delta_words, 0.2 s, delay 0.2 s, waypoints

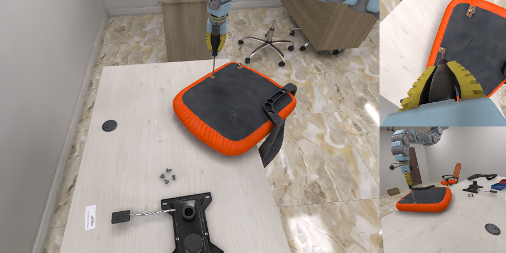R 106 616 945, 0 100 1, 98 0 -22, 17. Base. Camera 854, -1 78 63, 100 2 0

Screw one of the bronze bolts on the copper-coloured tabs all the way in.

R down 2 near 2 ccw 6 close 13 B500500500
